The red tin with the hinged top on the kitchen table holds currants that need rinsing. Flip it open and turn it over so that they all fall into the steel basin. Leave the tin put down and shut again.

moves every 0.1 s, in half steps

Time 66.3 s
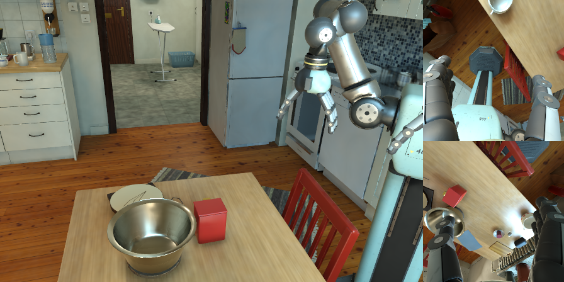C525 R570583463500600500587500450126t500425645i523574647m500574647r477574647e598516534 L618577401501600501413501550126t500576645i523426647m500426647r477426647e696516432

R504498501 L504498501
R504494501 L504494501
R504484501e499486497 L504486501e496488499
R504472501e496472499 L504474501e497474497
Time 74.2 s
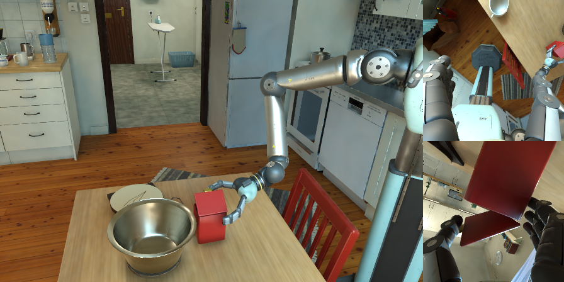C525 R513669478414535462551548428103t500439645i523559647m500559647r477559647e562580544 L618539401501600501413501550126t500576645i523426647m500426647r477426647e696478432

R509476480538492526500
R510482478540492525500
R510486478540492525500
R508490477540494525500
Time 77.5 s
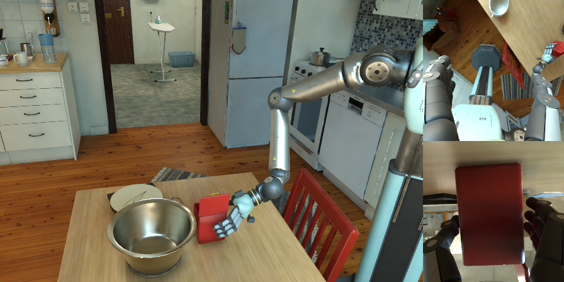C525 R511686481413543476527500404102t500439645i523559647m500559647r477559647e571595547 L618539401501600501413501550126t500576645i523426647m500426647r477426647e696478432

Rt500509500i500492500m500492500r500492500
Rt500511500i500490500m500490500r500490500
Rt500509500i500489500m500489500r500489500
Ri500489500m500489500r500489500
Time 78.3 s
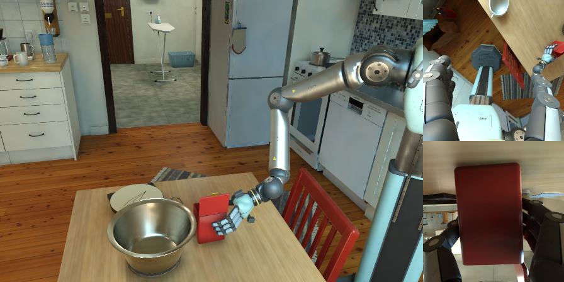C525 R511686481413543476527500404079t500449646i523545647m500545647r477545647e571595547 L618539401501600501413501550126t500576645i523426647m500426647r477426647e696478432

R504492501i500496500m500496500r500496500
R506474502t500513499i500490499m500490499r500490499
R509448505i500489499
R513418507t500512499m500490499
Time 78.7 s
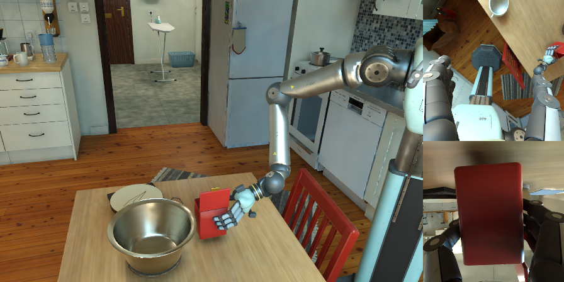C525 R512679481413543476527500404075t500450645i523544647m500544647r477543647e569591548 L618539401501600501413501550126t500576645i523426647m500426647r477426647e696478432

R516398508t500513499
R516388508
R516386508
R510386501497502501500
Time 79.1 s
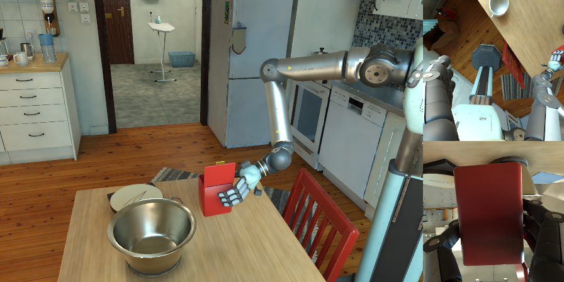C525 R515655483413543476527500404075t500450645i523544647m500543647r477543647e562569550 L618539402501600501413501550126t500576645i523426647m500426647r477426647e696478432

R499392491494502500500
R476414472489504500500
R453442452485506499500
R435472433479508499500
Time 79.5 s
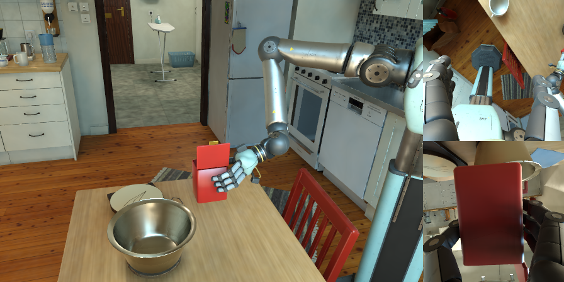C525 R507639475412541475524491403075t500450645i523543647m500543647r477543647e558550545 L618539401501600501413501550126t500576645i523426647m500426647r477426647e696478432

R421490424477508498500
R416502420478508497500
R415502417475508498500
R417504416475508498500
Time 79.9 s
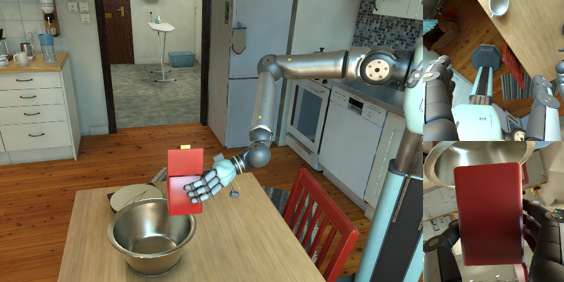C525 R487640457411537474517474405075t500450645i523543647m500543647r477543647e558565545 L618539402501600501413501550126t500576645i523426647m500426647r477426647e696478432

R419504417475508498500e510614455
R422504420477508498500
R432504428482506498500
R449502446485504499500
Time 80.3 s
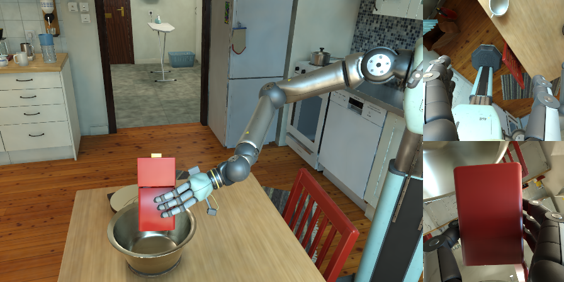C525 R470641440410535474510459409075t500450645i523543647m500543647r477543647e560587533 L618539401501600501413501550126t500576645i523426647m500426647r477426647e697478432

R470500466489502500500
R488498485
hold
hold
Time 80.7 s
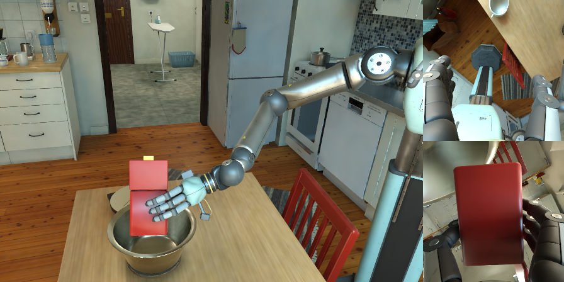C525 R467642437410534473510456411075t500450645i523543647m500543647r477543647e561592528 L618539402501600501413501550126t500576645i523426647m500426647r477426647e697478432

hold
R504496499
hold
hold
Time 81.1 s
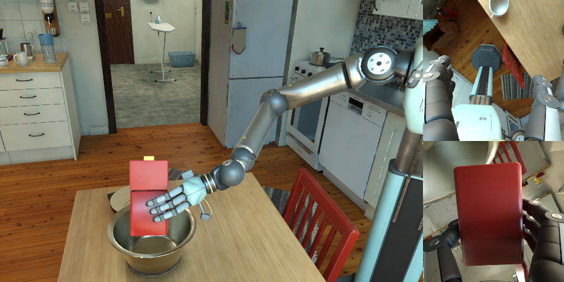C525 R467642437410534473510456411075t500450645i523543647m500543647r477543647e561592528 L618539401501600501413501550126t500576645i523426647m500426647r477426647e697478432

hold
hold
hold
hold
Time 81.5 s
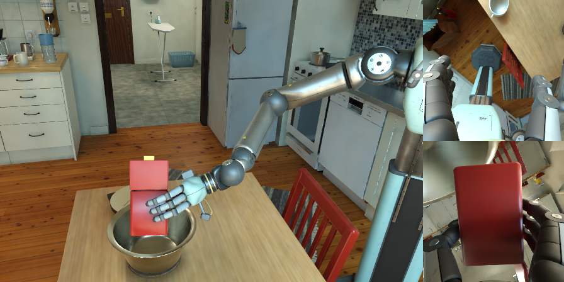C525 R467642437410534473510456411075t500450645i523543647m500543647r477543647e561592528 L618539401501600501413501550126t500576645i523426647m500426647r477426647e697478432

hold
hold
hold
hold
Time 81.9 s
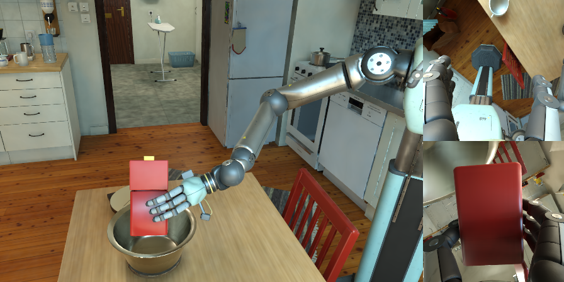C525 R467642437410534473510456411075t500450645i523543647m500543647r477543647e561592528 L618539401501600501413501550126t500576645i523426647m500426647r477426647e697478432

hold
hold
hold
hold
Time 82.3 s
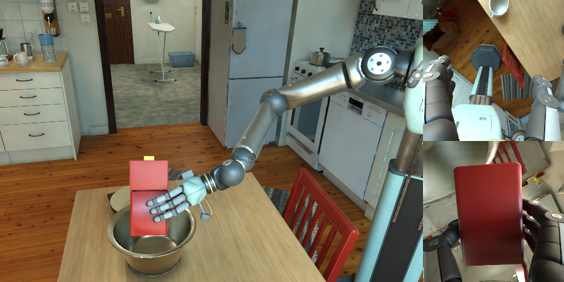C525 R467642437410534473510456411075t500450645i523543647m500543647r477543647e561592528 L618539401501600501413501550126t500576645i523426647m500426647r477426647e697478432

hold
hold
hold
hold
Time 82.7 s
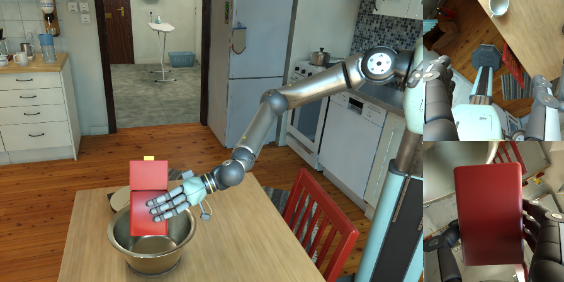C525 R467642437410534473510456411075t500450645i523543647m500543647r477543647e561592528 L618539401501600501413501550126t500576645i523426647m500426647r477426647e697478432

hold
hold
hold
hold
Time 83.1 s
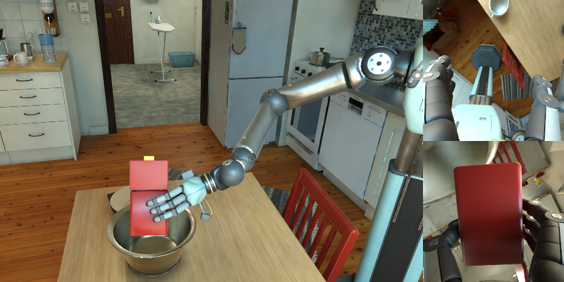C525 R467642437410534473510456411075t500450645i523543647m500543647r477543647e561592528 L618539401501600501413501550126t500576645i523426647m500426647r477426647e697478432

hold
R502496501492502499500
R500496500484504498500
R500498500473508497500
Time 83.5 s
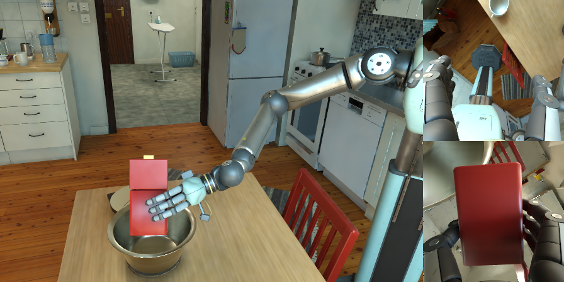C525 R467642437410533473508451413075t500450645i523543647m500543647r477543647e561593527 L618539401501600501413501550126t500576645i523426647m500426647r477426647e697478432

R498498499463512496500
R497498497451514495500
R497500497441516494500
R497506497435516492500
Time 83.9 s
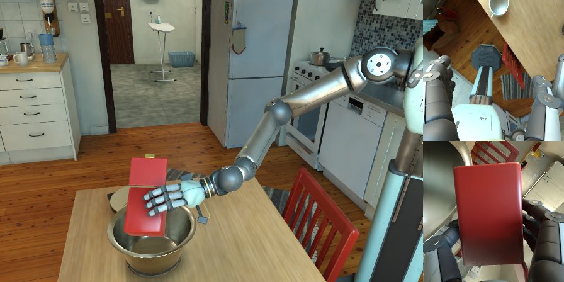C525 R465643436408526472495419441075t500450645i523543647m500543647r477543647e565600525 L618539401501600501413501550126t500576645i523426647m500426647r477426647e697478432

R497510497433514491500
R499514497435512492500e527542471
R498514499437512493500e526540467
R498510499437512493500e528540463
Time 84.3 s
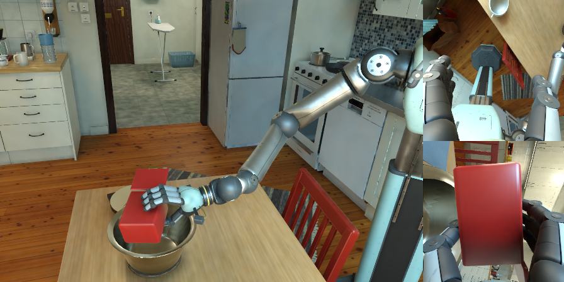C525 R464646436406518470485402488075t500450645i523543647m500543647r477543647e571609520 L618539401501600501413501550126t500576645i523426647m500426647r477426647e697478432

R498510499438512491500
R499504504443508493500
R502500507449506495500
R502494511453504494500
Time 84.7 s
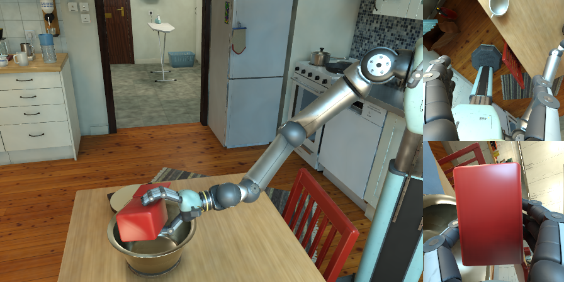C525 R463648436405510471481407530075t500450645i523543647m500543647r477543647e577616514 L618539401501600501413501550126t500576645i523426647m500426647r477426647e697478432

R502492511453502494500
R500492513453502496500
R500494513455504497500
R502492513455502497500
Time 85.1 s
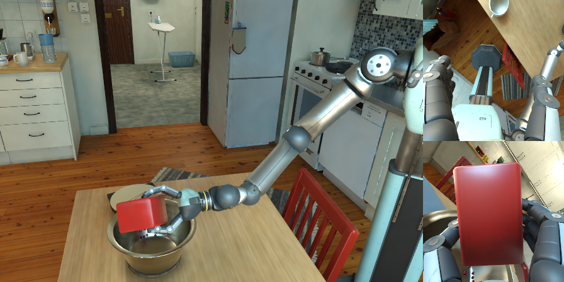C525 R462647439404503471479424562075t500450645i523543647m500543647r477543647e581620512 L618539402501600501413501550126t500576645i523426647m500426647r477426647e697478432

R501488515451500495500
R502488520449498495500
R501488522449498495500e510508495
R502488520453498494500
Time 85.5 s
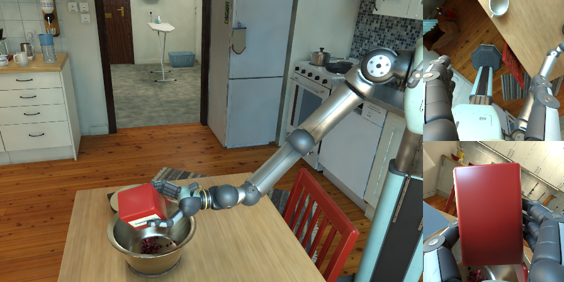C525 R462645442405496470476450583075t500450645i523543647m500543647r477543647e585623511 L618539401501600501413501550126t500576645i523426647m500426647r477426647e696478432

R502488518457498496500
R504490514467498497500
R503492510479500499500
hold
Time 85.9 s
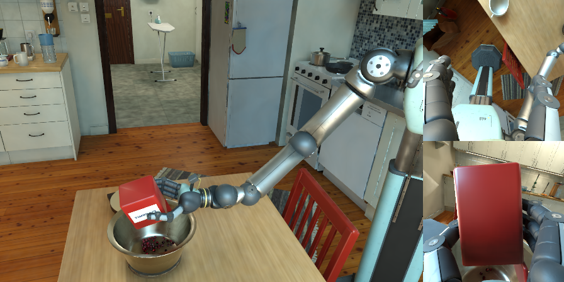C525 R462644446405491471474473593075t500450645i523543647m500543647r477543647e587624511 L618539401501600501413501550126t500576645i523426647m500426647r477426647e696478432

hold
R504496501500500500500
R504496501
hold
R503496497508500501500
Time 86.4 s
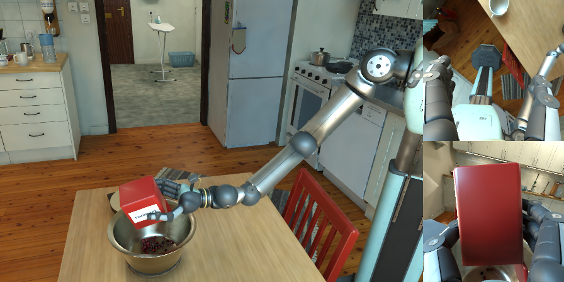C525 R462644446405491472475474593075t500450645i523543647m500543647r477543647e587624510 L618539401501600501413501550126t500576645i523426647m500426647r477426647e696478432

R503498492518500502500
R504500489530502504500
R505502485540502506500
R505504480555502507500
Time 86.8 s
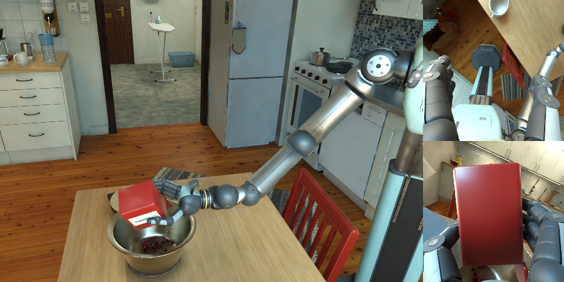C525 R462645443404495471476458587075t500450645i523543647m500543647r477543647e585623511 L618539401501600501413501550126t500576645i523426647m500426647r477426647e696478432

R503506478568502507500
R506506477580500509500e466472507
R508502477589496512500
R508498482593492512500
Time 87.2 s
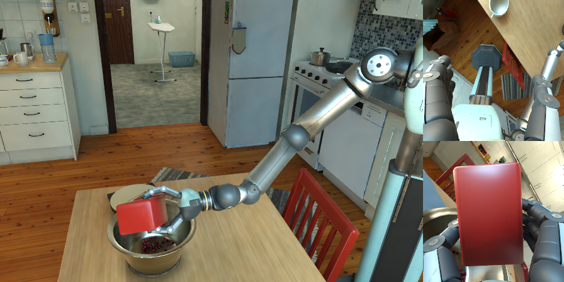C525 R463647438405506471479417552075t500450645i523543647m500543647r477543647e579618514 L618539401501600501413501550126t500576645i523426647m500426647r477426647e697478432

R510494484595490512500
R510486495595486514500
R510478501593482513500
R511474506586482513500e456438535
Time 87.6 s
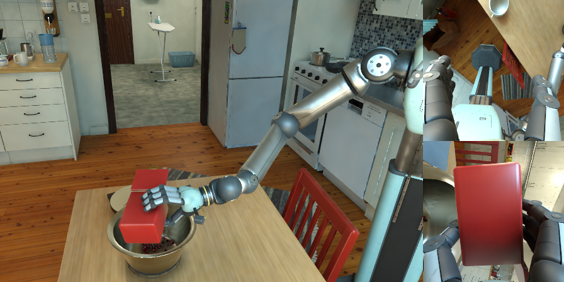C525 R464646436406519470486403482075t500450645i523543647m500543647r477543647e570608521 L618539401501600501413501550126t500576645i523426647m500426647r477426647e697478432

R516476510582482514500e460438530
R532478528574484511500e468436548
R555482549564484510500
R577484569552484508500
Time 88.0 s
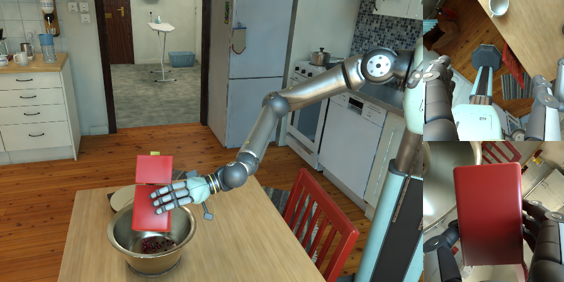C525 R471642442409529472502434425075t500450645i523543647m500543647r477543647e563593533 L618539401501600501413501550126t500576645i523426647m500426647r477426647e697478432

R592486583545484505500
R598486589541486504500
R596488589540486506500
R595490586540486506500
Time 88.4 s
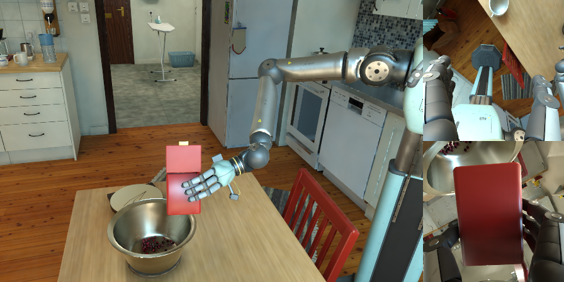C525 R491639461411536472514462408075t500450645i523543647m500543647r477543647e559565546 L618539402501600501413501550126t500576645i523426647m500426647r477426647e697478432

R595492586539486505500
R591500580537488504500
R582516575534490506500
R561546557526492505500
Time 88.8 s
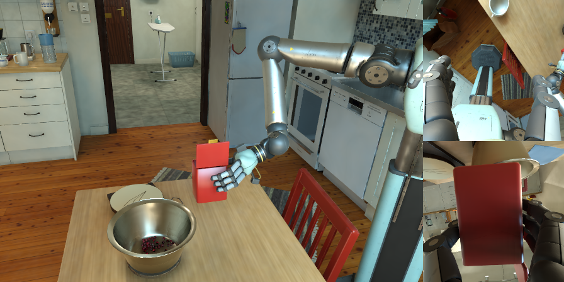C525 R509640476413541474524488404075t500450645i523543647m500543647r477543647e557550544 L618539401501600501413501550126t500576645i523426647m500426647r477426647e696478432

R535576538518494504500
R513596517
R499606502502500501500
R496610494502500501500
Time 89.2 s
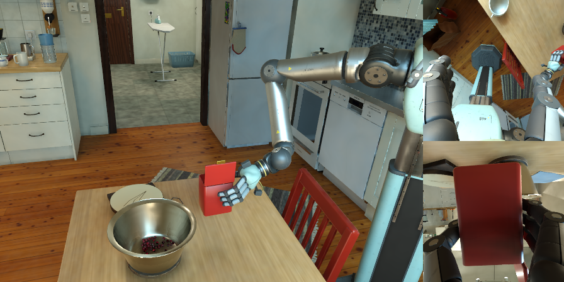C525 R514661483413543475527500404075t500450645i523543647m500543647r477543647e564574552 L618539402501600501413501550126t500576645i523426647m500426647r477426647e696478432

R494604492e539604497
R496590494
R498572495
R500548500
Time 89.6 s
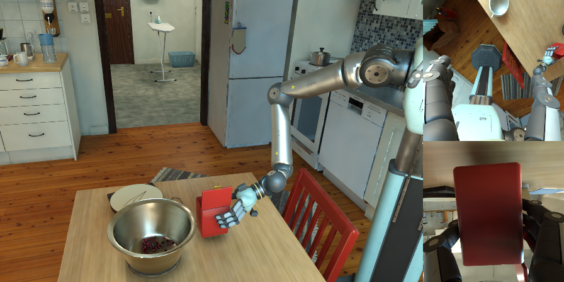C525 R513682482413542475527500404075t500450645i523543647m500543647r477543647e572594550 L618539401501600501413501550126t500576645i523426647m500426647r477426647e696478432

R502528501
R504510501
hold
R502498501
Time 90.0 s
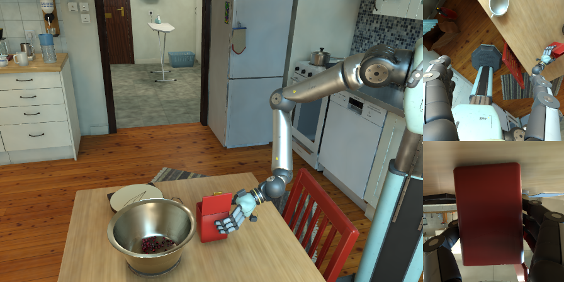C525 R513686482413542475527500404075t500450645i523543647m500543647r477543647e574597549 L618539402501600501413501550126t500576645i523426647m500426647r477426647e696478432

hold
Rt500511500i500494500m500495500r500495500
Rt500504500i500498500m500498500r500498500
R502500501t500499500i500501500m500501500r500501500
hold
Rt500499500i500501500m500501500r500501500
